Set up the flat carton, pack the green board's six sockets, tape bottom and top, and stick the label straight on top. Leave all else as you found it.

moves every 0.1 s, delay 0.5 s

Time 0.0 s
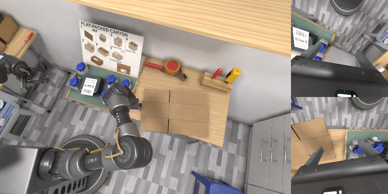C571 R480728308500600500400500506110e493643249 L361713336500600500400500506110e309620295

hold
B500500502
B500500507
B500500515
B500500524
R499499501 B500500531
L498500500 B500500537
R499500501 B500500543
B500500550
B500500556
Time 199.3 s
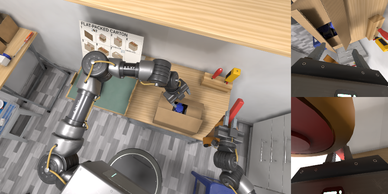C571 R603686293530494595405496530022e627694181 L549705314546588489567473569086e456643327

R504504502518501495500 L489509498492484503500
R505507504517501495500 L489508498491485503500
R506510506512500496500 L489508498493489503500
R506511507507500497500 L489508497496493502500
R504507504 L493505498
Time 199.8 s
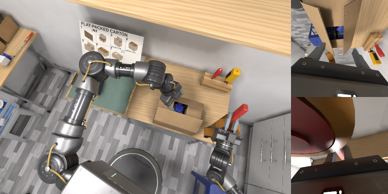C571 R605684292530461587405495530022e620708183 L543710313544589488546489588086e452648329

L497502499499499500500
R500499499500500500500
hold
hold
hold
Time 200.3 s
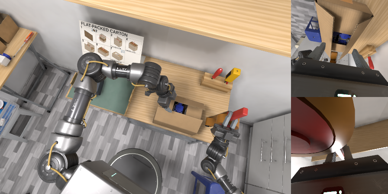C571 R607689295527443577405495530022e615715188 L538714312543589487530500595086e448652330

R499498501
L499499500
R499498501
hold
hold
hold
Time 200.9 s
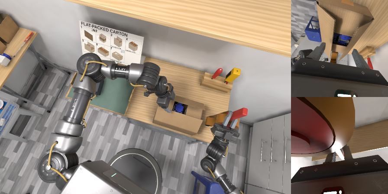C571 R608689294527443578405495530022e615715188 L538714312543589486530500595086e448652330

R499499500 L500518500
L500536499
L499540499
L499532500e500519501
R500499500 L499527500e500513500
R499501500 L499525500e501513500
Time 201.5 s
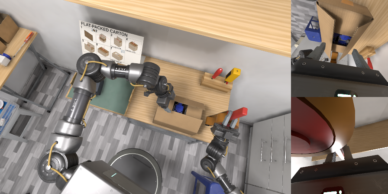C571 R607689295527443577405495530022e614715188 L538716312543589486530500595086e448654330

R494508502 L499520500e502513500
R488515505 L499516500
R484520507 L499514501
R484519506e480519504 L499513500
R487511505501500502500 L499510500
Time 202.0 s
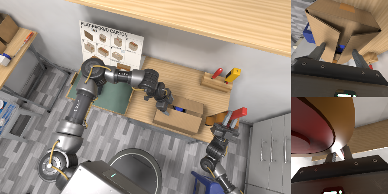C571 R607689295527443577405495530022e614716188 L538732312544589487530500595085e448663331

R489504504502500505500
L499507500
hold
R498499502
hold
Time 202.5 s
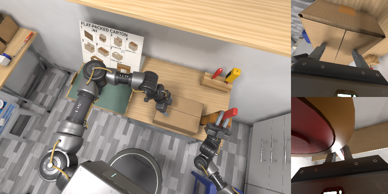C571 R600698297528443577405493530022e607724191 L538736312544589487530499595085e448666330

hold
R497491502
R497484502
R497479502501499503500
R497479502
R497479502
R497479502501500502500
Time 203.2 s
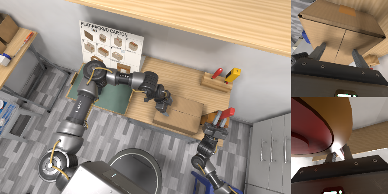C571 R599697297528443577405494530022e606724191 L538736312544589486530500595085e448666330

R496475502500500499500e507490505
R494475503499500497500e509487505
R485482506499500496500e502494510
R477492508499500496500e495502513
R476501508499500496500
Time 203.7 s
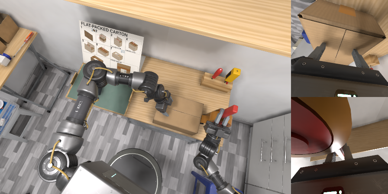C571 R598686298527443577405495530022e609721192 L538736312544589486530500595085e448666330

R480505507498500494500
R481504507498499494500
R481502507498499496500
R480503508498500497500
R480503508499500497500
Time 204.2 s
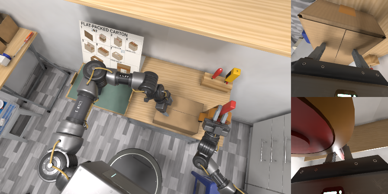C571 R590681300524443578405501530022e609720197 L538736312544589486530500595085e448666330

R480503508499500497500
R481503507498500497500e492503511
R488503505
hold
hold
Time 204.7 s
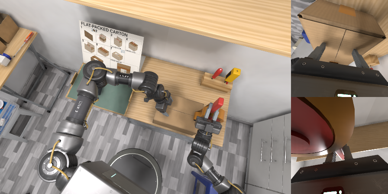C571 R580681303520443579405509530022e605722201 L538736312544589486530500595085e448666330

hold
L499497506497500501487
L499489513495500502466
L500488521493500501500
L501492524491500501460
L501497525490499502460
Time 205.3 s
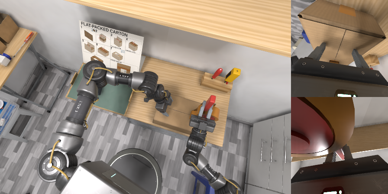C571 R575681305519443580405511530022e603723204 L538736312544589486530500595085e448666330

L501498525490499502460
L501499525490500501466
L500499524491500501472
L500501518493500501500
L501505512496499501500
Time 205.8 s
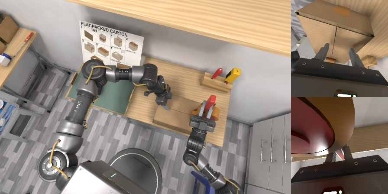C571 R575681305519443580405511530022e603723204 L538733321542587476530511595050e449664330

L501510506
L500512502
L500513500500500500500
R497503501499500498500 L500512500
R483505506498500493500 L500511500
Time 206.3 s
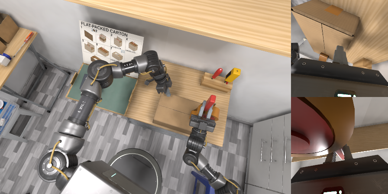C571 R575681305519443580405511530022e603723204 L538733332541583462529527592000e456663328

R468507513496500488500
R459509517494500485500e490502517
R457510518494500485500e490501518
R457513517494499486500e488502518
R458515516494499486500e486503517
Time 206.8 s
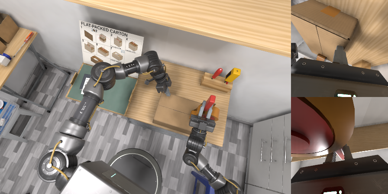C571 R572681305516443580406515530022e602723205 L538736333541583463529527592000e457665328

R459517516494500486500e485503517
R459518517495500487500e482504518
R458518517495500487500e481504518
R458517516495499488500e480504518
R459518516495499489500e478504518
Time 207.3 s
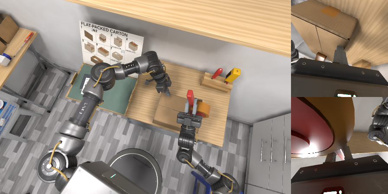C571 R552683311502447585414542528022e597723214 L538736333542583463529527592000e456666328

R461518515496500490500e476505518
R461518515496500491500e474504518
R460518515496500491500e473505518
R461518515496500491500e472504517
R461517515497500492500e471504516
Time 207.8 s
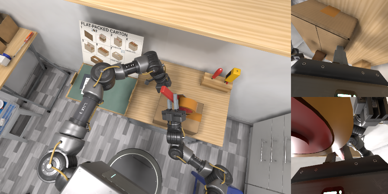C571 R530690318488457589429567523022e589723224 L538736333542583462529527592000e456666328

R463512514498500496500e468504515
R464507513499500499500e466505514
R465504513499500501500e464505513
R466503514500500501500e464504512
R467503514500500501500e464503511
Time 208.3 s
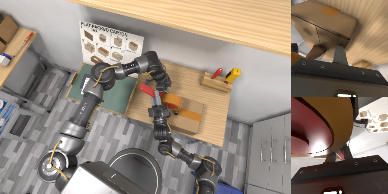C571 R508699326479467592447583517022e577723233 L538736333542583462529527592000e456666328

R466503513500500501500e464501511
R469503512499500500500
R474504510499500498500
R485510507
R495515504 L500510500
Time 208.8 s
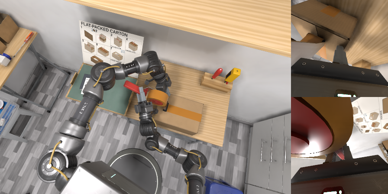C571 R489701332477470593451586516022e560724240 L538736333542583462529527592000e456666328

R505513500499500497500
R510506498499500496500
R509502499499500496500
hold
hold
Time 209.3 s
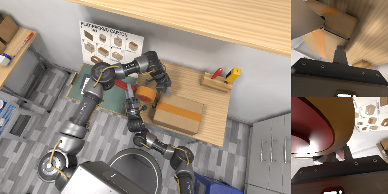C571 R478705335477471593452587515022e548725242 L538736333542583462529527592000e456666328

R504503502
R504506502
R504512501
R504518501
R504520501e502502498
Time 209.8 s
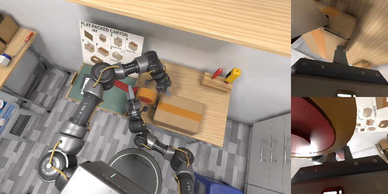C571 R479706334477471593453587515022e550726241 L538736333542583462529527592000e456666328

R504520502
R504520502
R505518501499501497500
R513503498501501504500
R522488496503500511500
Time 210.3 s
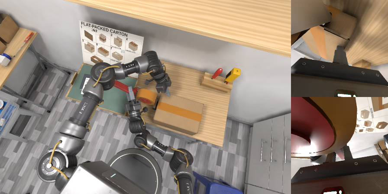C571 R479712334477471593453587515022e549728239 L538736333542583462529527592000e456666328

R527479494504500515500
R527478494505500515500
R524482495505500512500
R521486496504500510500e507501497
R519488496503501509500e506501498
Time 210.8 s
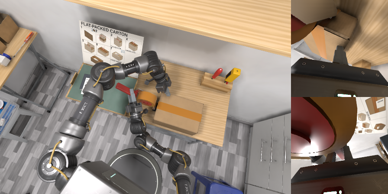C571 R483715333480466592444581517022e548731236 L538736333542583462529527592000e456666328

R517490496503500508500e506501498
R513494498501500504500e506501498
Re505500499
hold
hold
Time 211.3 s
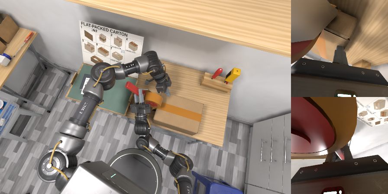C571 R494706330490455589425562523022e550733233 L538736333542583462529527592000e457666328

R488488506 L500487501
R475473511499500496500 L500463501
R475463509e488483521 L500444502
R485465502500500497500e498484517 L496441502
R494467498e504487512 L496443505
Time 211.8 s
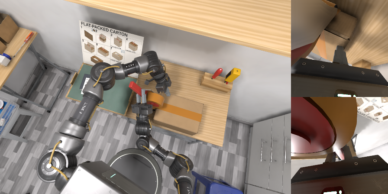C571 R496704330493453588422557525022e550734232 L538736333542583462529527592000e456666328

R501470499499499498500e508488510 L497448507e501460494
R510476499498496498500e524488507 L498459506e501464494
R517482498496492496500e543486504 L499466503e502472494
R524483495494487494500e564478501 L500469500e503477493
R531481492493484492500e578467498 L501472499e501477493
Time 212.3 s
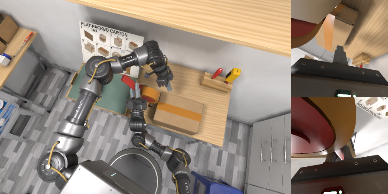C571 R488689332492454588424560524022e546727240 L537712334541583463528527592000e455650328

R535482490493483491500e583456493 L501482499e500484495
R534485490492483491500e579449489
R533488492492483491500e573444484
R533490492492483491500e565441480 L499500500
R534494491492483491500e555444476
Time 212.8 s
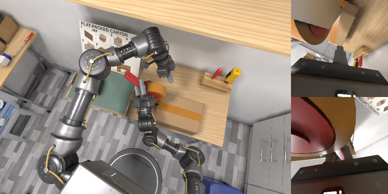C571 R499678330472464589426567504022e570718242 L537692336541583463529527592000e456635324

R535497490491483490500e546449474
R536500490491483490500e537453475
R536502490492484491500e529458477
R536505490492484491500 L499500500
R535507490492484492500
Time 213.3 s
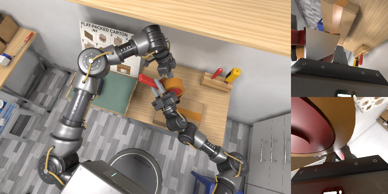C571 R514673327445479581437574477022e604692234 L537692336541583462529528592000e456633324

R532508491494488494500
R527507493496493496500
R515504496499497497500
hold
hold
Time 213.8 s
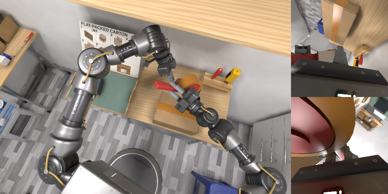C571 R534675321421500561460576448022e618674222 L537692336541583462529527592000e456634324

hold
hold
B503500503
B513500513
B527501528
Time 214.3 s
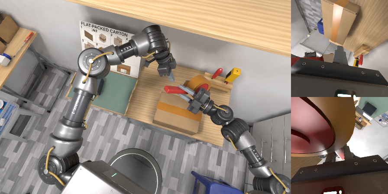C571 R540677320419503558464575445022e620672219 L537692336541583462529528592000e456634324

L500503505 B540502542
R499503508 L499504508 B549502551
R498502506500499499500 L498503506 B553503554
B554503556
B551503551
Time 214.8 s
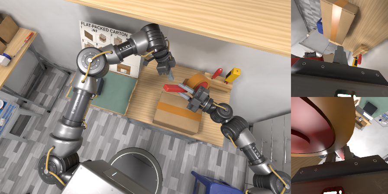C571 R537676329416503554467576444022e622672230 L533691345543584465524527593000e454634328

B544502543
B533502532
B520501520
hold
R502496493501501499500 L501496493
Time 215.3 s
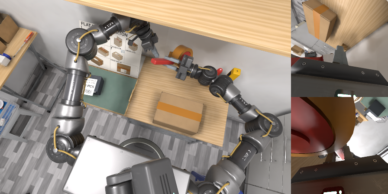C571 R519677366406503535479575438022e623672285 L512692381549583474505528596000e438634347

hold
L501498496
R499501502501500499500
R499502504
hold
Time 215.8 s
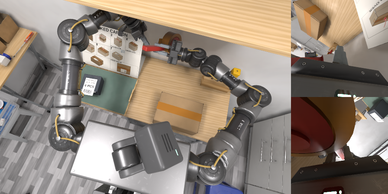C571 R514677374405503531482575437022e621672303 L506692389550583476500528596000e432634353

hold
hold
hold
R509506502497502497500
R518513503493503495500
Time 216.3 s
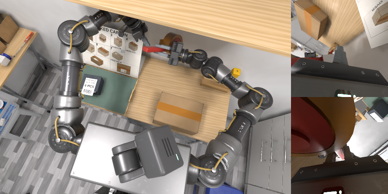C571 R514677375405503531482575437022e621672302 L506692389550583476500528596000e433634353

R526520503489505493500
R529524503487505491500
R529527505486506490500
R526528506485506490500
R521529507485506490500
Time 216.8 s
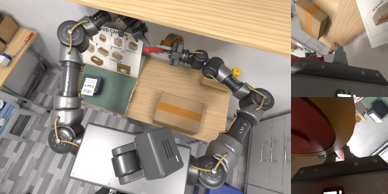C571 R518680375406508533483573434022e623671300 L506692389550583476500528596000e433634353

R517529508486506490500
R513530508486507490500e493488508 Le500501500
R510531509485507490500e490487512
R507532510485506489500
R503533510485506489500
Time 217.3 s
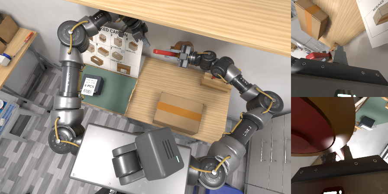C571 R532695378413533537484553417022e627666297 L507692389550583476500528596000e433634353

R499533511485507490500
R496533512485507490500
R492534512485506490500
R488535513485506490500
R484536514485506489500
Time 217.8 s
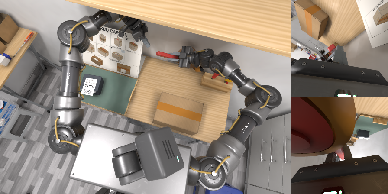C571 R536711383423554535482534408022e621662303 L507692389550583476500527596000e433634353

R480536515485506489500
R475536516488506491500
R474537516491505493500
R483539510
R494541503
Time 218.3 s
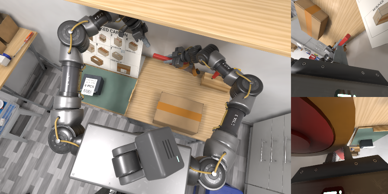C571 R531729389437573525475511404022e603663316 L507692389550583476500527596000e433634353

R501542499
R502539499
R501531499
R499522500499500499528
R499511500
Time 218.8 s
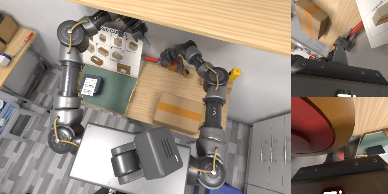C571 R521749395445581518470500405022e579672325 L506692389550583476500528596000e433634353

hold
hold
hold
R501500500
hold
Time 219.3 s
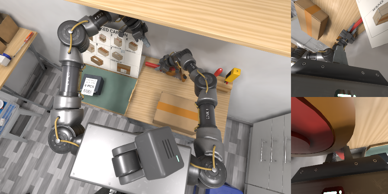C571 R521764395445582517470500405043e572682325 L506692389550583476500527596000e433634353

hold
hold
hold
hold
hold
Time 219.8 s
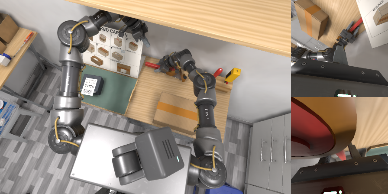C571 R522764395445582517470500405050e572682324 L506692388550583476500527596000e433634353

R500500500
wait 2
R500485500e511487500
R500469500e518476500
R501459500e518471500
R500460498
R500464499
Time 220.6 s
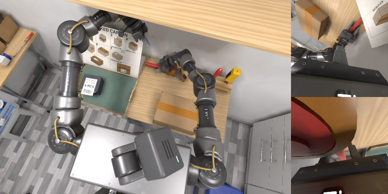C571 R522764395445582517470500405050e572682324 L506692388550583476500527596000e433634353

R500468500500500500500
R500469500
R500472500
R500482499
hold
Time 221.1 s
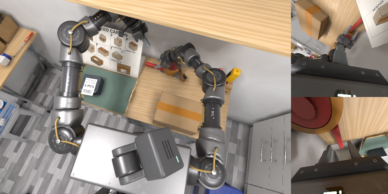C571 R522744395445582518470500405050e580669325 L506692388550583476500527596000e433634353

hold
hold
hold
hold
B497500500
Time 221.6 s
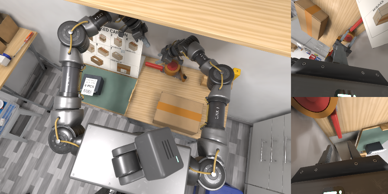C571 R522735395445582518469500405050e582662325 L506692388550583476500527596000e433634353

B487500500
R500499499 B473500502
B461499507
B451499510
B443499508
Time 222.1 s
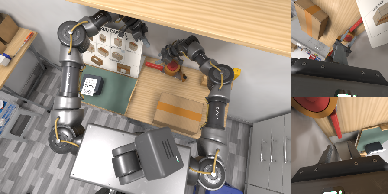C571 R523736394445582518469500405050e582662324 L507692388550583476500528596000e433634353

B440498507
B440498507
B445498504
B454498502
B464498501
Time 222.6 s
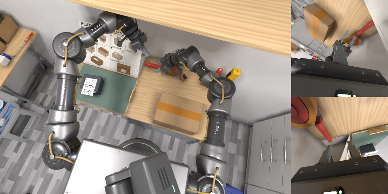C571 R518735373445582518469500405050e579662301 L503692367550583475501528596000e428634331

B477498499
B489498498
hold
hold
hold
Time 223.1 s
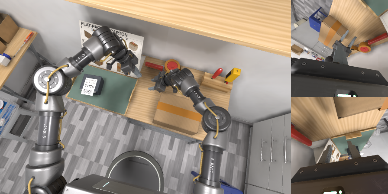C571 R509735345445582518470500405050e570662276 L494692338550583477499527596000e421634304

hold
hold
hold
hold
hold
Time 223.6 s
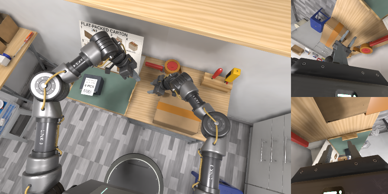C571 R510736344445582517470500405050e570662273 L494692338550583476500528596000e421634301

L487503501504500501510 B500500500
L471505501509499502500
L454508502514498503500
L446511503518498503510
L445512503519498504500
